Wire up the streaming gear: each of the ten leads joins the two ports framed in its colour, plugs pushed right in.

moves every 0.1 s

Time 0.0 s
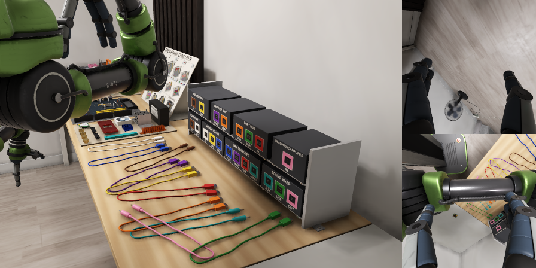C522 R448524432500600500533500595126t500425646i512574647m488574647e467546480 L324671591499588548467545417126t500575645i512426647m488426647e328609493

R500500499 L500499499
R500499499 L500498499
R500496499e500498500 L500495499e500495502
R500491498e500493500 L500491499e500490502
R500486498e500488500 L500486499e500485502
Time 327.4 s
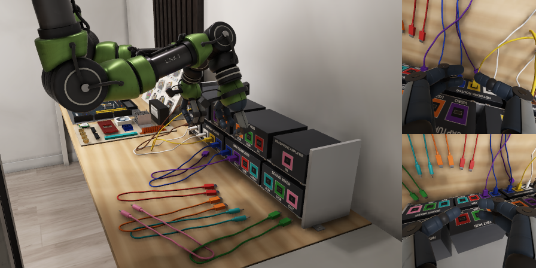C522 R525584470506595531455475586027t500478629i512522631m488522631e444539418 L496600525505599489448512585017t500517629i512484631m488483630e416536513

L478530497511483502500
L484534497509485502500
L492537499506490502500
L496538500503494501500
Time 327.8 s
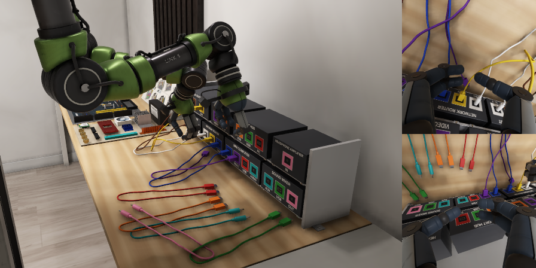C522 R525584470506595531455475586027t500478629i512522631m488522631e444539418 L490612525503600501434501575017t500517629i512484631m488483630e415536512

L499539500
L499539499
L504535494500500500500
L508529489
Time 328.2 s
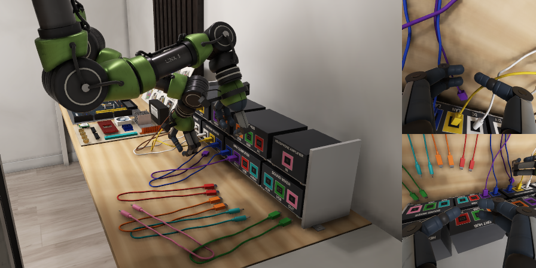C522 R525584470506595531455475586027t500478629i512522631m488522631e444539418 L490625524503600502432500573017t500517629i512484631m488483630e422534511

L514517484
L516508481
L515502481
L512500485
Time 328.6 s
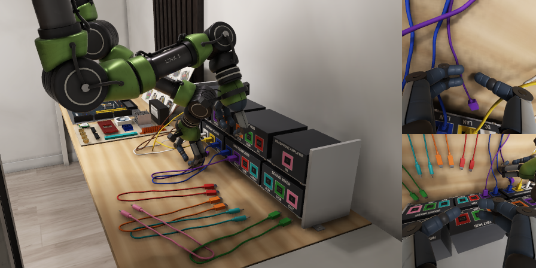C522 R525584470506595531455475586027t500478629i512522631m488522631e444539418 L495630519503600502432500573017t500517629i512484631m488483630e432529509

L507501490
L503503496
L500506499
L499506500
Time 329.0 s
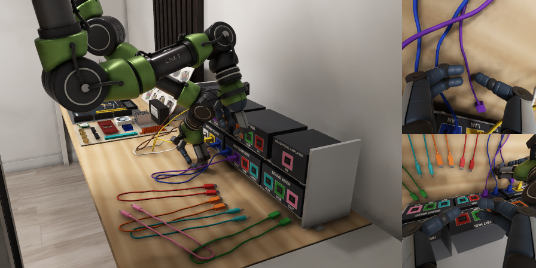C522 R525584470506595531455475586027t500478629i512522631m488522631e444539418 L497631516503600502432500573017t500517629i512484631m488483630e436527508

hold
hold
L499502500
Lt500501501
Lt500501502
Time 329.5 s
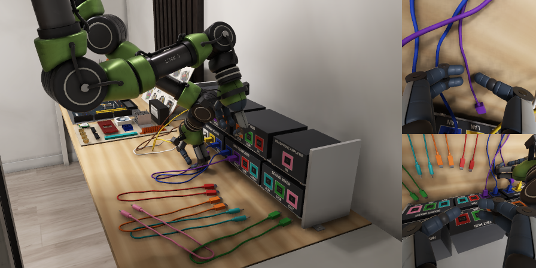C522 R525584470506595531455475586027t500478629i512522631m488522631e444539418 L497632516502600502432500573016t500517628i512484631m488483630e438526508

hold
Lt500497501i500505500m500505500
L499501500t500496501
Li500505500m500505500
L499500499t500496501i500505500m500505500
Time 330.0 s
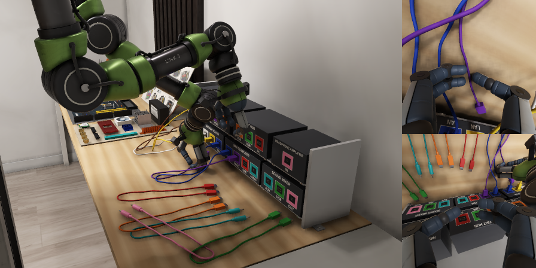C522 R525584470506595531455475586027t500478629i512522631m488522631e444539418 L497632516502600502432500573008t500513629i512489631m488488630e438526508

Lt500496501i500505500m500505500
Lt500496501i500505500m500505500
Lt500496501i500505500m500505500
L499501500t500496501i500505500m500505500
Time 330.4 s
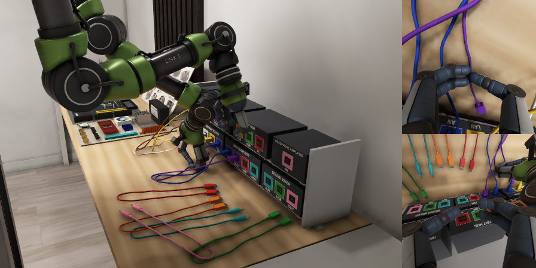C522 R525584470506595531455475586027t500478629i512522631m488522631e444539418 L497632516503600502432500573000t500508629i512494631m488494631e437526508

Lt500496501i500505500m500505500
L499501500t500496501i500505500m500505500
Lt500495500i500505499
L498501500t500496497i500504497m500503497
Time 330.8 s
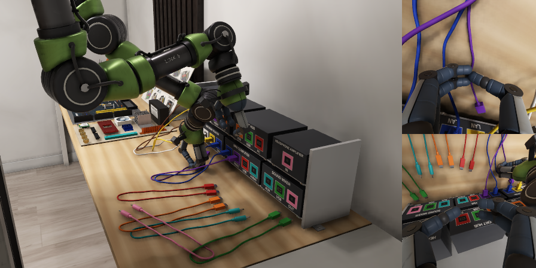C522 R525584470506595531455475586027t500478629i512522631m488522631e444539418 L498631516503600502432500573000t500507631i512496632m488496632e437526508

Lt500492495i500507495m500507496
L498501500t500489492i500510493m500509494
hold
hold
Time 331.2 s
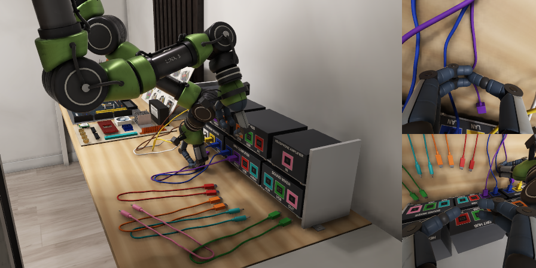C522 R525584470506595531455475586027t500478629i512522631m488522631e444539418 L497632516503600502432500573000t500506629i512497631m488498631e437527508

Li500509495
hold
hold
hold
L496496500
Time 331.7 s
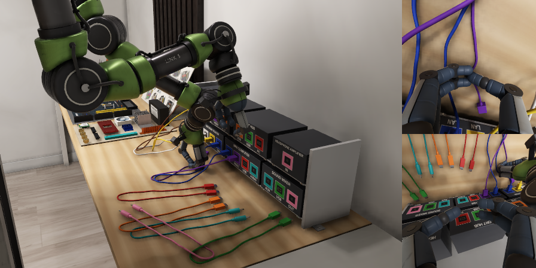C522 R525584470506595531455475586027t500478629i512522631m488522631e444539418 L497632516503600502432500573000t500506629i512497631m488498631e437527508

L492492499500501500500
L485488498500502500500
L479486496500504500500
L472489495500505500500
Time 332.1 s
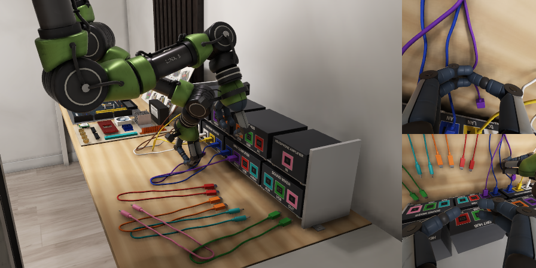C522 R525584470506595531455475586027t500478629i512522631m488522631e444539418 L492628515503600502434500575000t500506629i512498631m488498631e428531508

L469493494500506500500
L467497494500506500500
L467499494500506500500
L467500494500506500500
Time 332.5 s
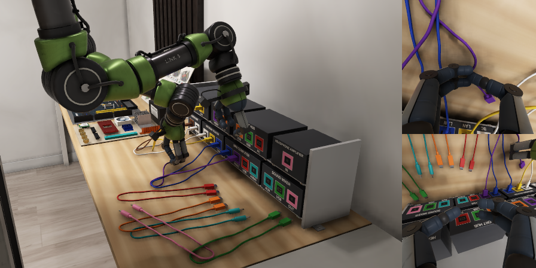C522 R525584470506595531455475586027t500478629i512522631m488522631e444539418 L483627513503600502439500579000t500506629i512498631m488498631e414537509

L467500494500506500500
L469501495500505500500
L472502495500504500500
L478504496500503500500
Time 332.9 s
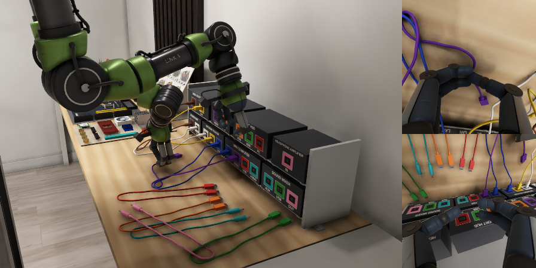C522 R525584470506595531455475586027t500478629i512522631m488522631e444539418 L472627511503600502444500583000t500506629i512498631m488498631e402539510

L484504497
L490503498
hold
hold
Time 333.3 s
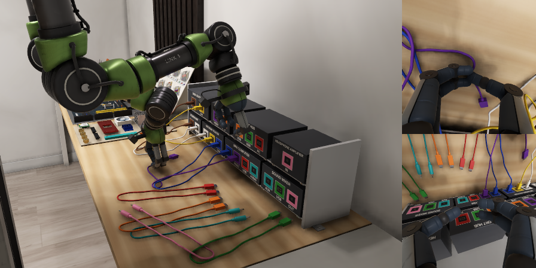C522 R525584470506595531455475586027t500478629i512522631m488522631e444539418 L468628510503600502445500584000t500506629i512498631m488498631e398539510

hold
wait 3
L500500500
hold
hold
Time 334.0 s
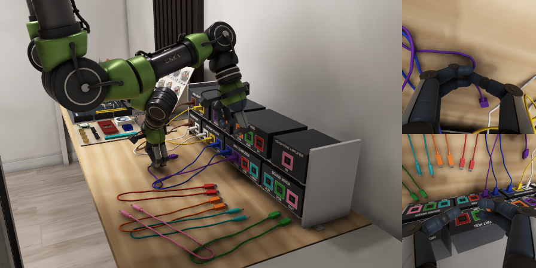C522 R525584470506595531455475586027t500478629i512522631m488522631e444539418 L468629510503600502445500584000t500506629i512498631m488498631e398539510

hold
hold
L498498496500502500500
L496497491500505500500
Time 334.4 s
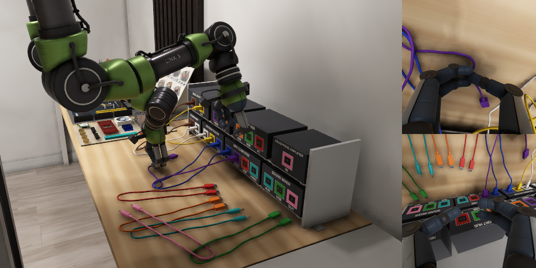C522 R525584470506595531455475586027t500478629i512522631m488522631e444539418 L468628510503600502446500584000t500506629i512498631m488498631e398539510

L493497484500509500500
L491498479500513500500
L490500477500515499500
L491501478500514499500
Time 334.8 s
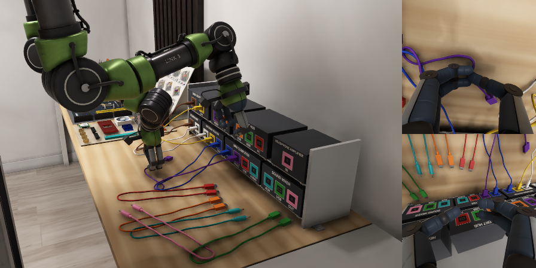C522 R525584470506595531455475586027t500478629i512522631m488522631e444539418 L466628504503600502457500590000t500506629i512498631m488498631e395540510

L492503482500511500500
L494504486500508500500
hold
hold
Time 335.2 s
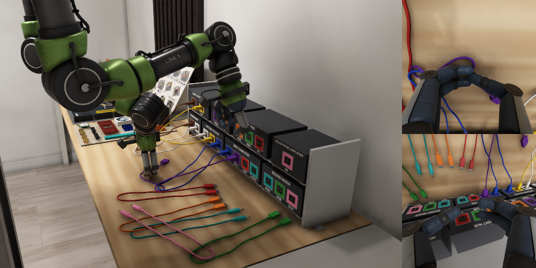C522 R525584470506595531455475586027t500478629i512522631m488522631e444539418 L464629499503600502467500594000t500506629i512498631m488498631e394540510

hold
hold
Lt500492494i500506495m500505496
L499496499t500500497i500498497m500498498
L499487499t500508500i500490499m500489500
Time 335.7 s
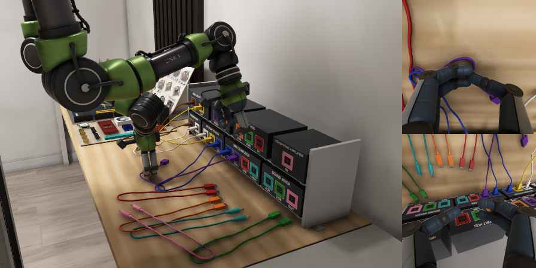C522 R525584470506595531455475586027t500478629i512522631m488522631e444539418 L464629499503600501468500595000t500506628i512496630m488497630e394540510

L500475501499497499500t500503501i500495500m500494500
L501464506498489497500t500511502i500488501m500488501
L504458513496479495500t500513501i500486501m500486501
L509464525496469493500
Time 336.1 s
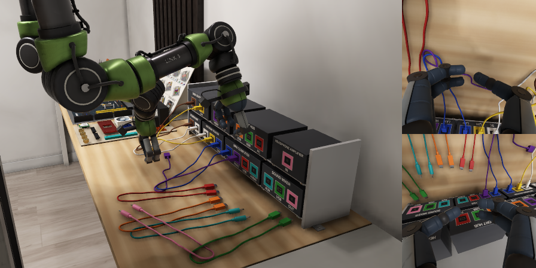C522 R525584470506595531455475586027t500478629i512522631m488522631e444539418 L465619500506600500458503591014t500516630i512485630m488485630e390540512

L514474535496464491500m500492500
L517485541497465491500t500503500
L517490541498469491500
L515493536499476493500
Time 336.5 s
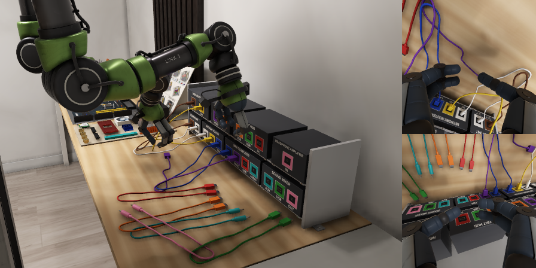C522 R525584470506595531455475586027t500478629i512522631m488522631e444539418 L471611515518598500424514563029t500523630i512478631m488477631e389540512

L512495529500483495500
L507497517500490497500
L503498508
hold
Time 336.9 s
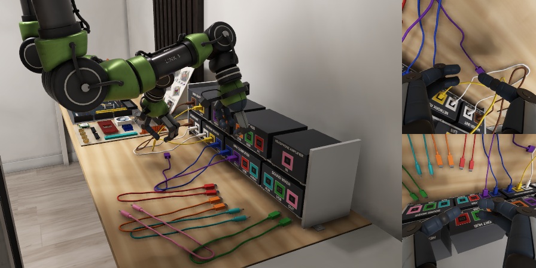C522 R525584470506595531455475586027t500478629i512522631m488522631e444539418 L474610521521598502417517553029t500524630i512478631m488477631e391540512

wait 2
R499499500
R499494500e501495501 L499495500e501495500
R499486500e501486501 L499486500e501486500
R499477500e501478501 L499477500e500478500
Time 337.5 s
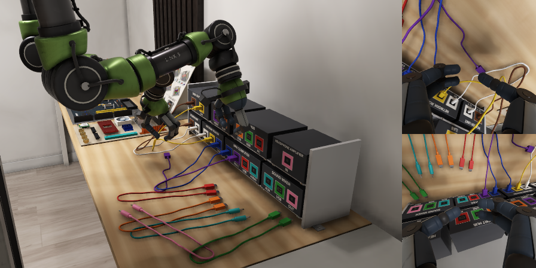C522 R525582470506595531455475586027t500478629i512522631m488522631e444538418 L474609521521598503417517554029t500524630i512478631m488477631e391538512

R499473499e501474501 L499473500e500474500
R499474499e501474500 L499474500e501474500
R499480499e500478500 L499480500e501478500
R499489500
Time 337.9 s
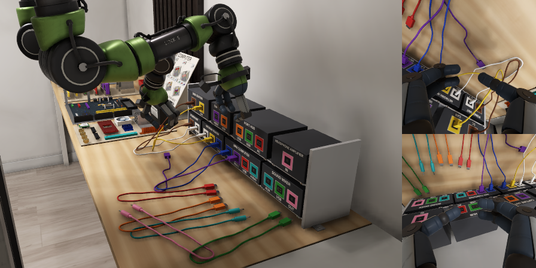C522 R525574470506595531455475586027t500478629i512522631m488522631e444529418 L474600521521598503417517554029t500524630i512478631m488477631e391530512

hold
hold
L500506499500499502500
L500513499500498505500
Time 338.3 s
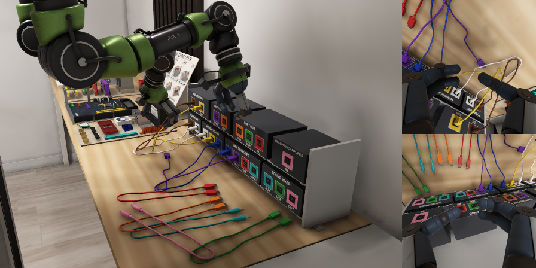C522 R525573470506595531455475586027t500478629i512522631m488522631e444528418 L474599521521598503417517554029t500524630i512478631m488477631e392529512

L500522499501496509500
L500526500501495511500
L500525500501496511500
L500520500500497508500
